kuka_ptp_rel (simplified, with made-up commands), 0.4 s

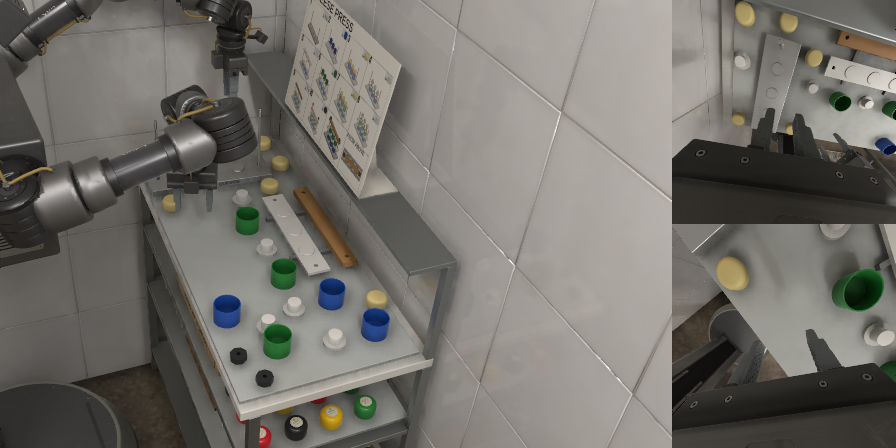R joints 107 8 -108 110 -64 6 -54, 463 -28 103, 6 12 -99, 91 -42 0, 60. L joints 125 3 -133 63 -71 50 -40, 630 158 272, 0 -1 -100, -7 -100 1, 26. Torso joints 719. Base. Camera -50 -1458 1219, 43 67 -60, 88 -47 9

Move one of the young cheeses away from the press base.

R: PTP_REL {A1 -1.80, A2 -12.64, A3 1.44, A4 -11.21, A5 -0.28, A6 1.46, A7 2.37}
L: PTP_REL {A1 -1.05, A2 -0.13, A3 -0.62, A4 -0.99, A5 0.58, A6 -0.19, A7 -0.41}
